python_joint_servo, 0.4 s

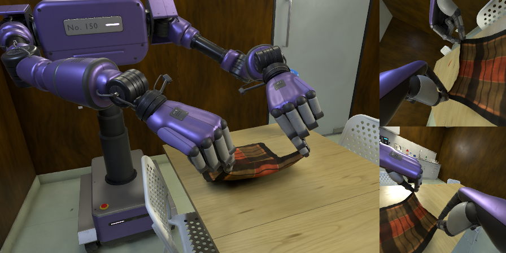R joints 85 -8 -82 37 84 -33 14, 1012 273 856, 3 41 -91, 83 49 25, 0, tips 27 68 216, 29 94 218, 12 79 110, -18 75 98, -39 73 89. L joints 50 45 -32 88 42 -51 -18, 1012 541 856, 47 28 -84, -78 57 -25, 0, tips 24 -71 219, 29 -94 221, 11 -78 110, -17 -75 98, -39 -73 89. Torso joints 366. Camera 1632 -2 1272, -88 26 -40, 31 95 -6
right.servo_j([1.489, -0.148, -1.429, 0.646, 1.458, -0.574, 0.252])
right.gripper.move(0.000)
right.move_thumb(0.027, 0.068, 0.216)
right.move_index(0.029, 0.094, 0.218)
right.move_middle(0.012, 0.079, 0.110)
right.move_ring(-0.018, 0.075, 0.098)
right.move_little(-0.039, 0.073, 0.089)
left.servo_j([0.878, 0.789, -0.553, 1.535, 0.742, -0.888, -0.322])
left.gripper.move(0.000)
left.move_thumb(0.024, -0.071, 0.219)
left.move_index(0.029, -0.094, 0.221)
left.move_middle(0.011, -0.078, 0.110)
left.move_ring(-0.017, -0.075, 0.098)
left.move_little(-0.039, -0.073, 0.089)
torso.move(0.366)

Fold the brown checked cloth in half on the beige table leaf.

right.servo_j([1.537, -0.028, -1.525, 0.934, 1.368, -0.605, 0.503])
right.move_thumb(0.027, 0.075, 0.213)
right.move_index(0.030, 0.086, 0.215)
right.move_middle(0.012, 0.078, 0.110)
right.move_ring(-0.018, 0.075, 0.097)
right.move_little(-0.038, 0.073, 0.089)
left.servo_j([0.819, 0.888, -0.529, 1.695, 0.799, -0.950, -0.299])
left.move_thumb(0.027, -0.088, 0.213)
left.move_index(0.031, -0.076, 0.215)
left.move_ring(-0.018, -0.075, 0.098)
left.move_little(-0.038, -0.073, 0.089)
torso.move(0.367)
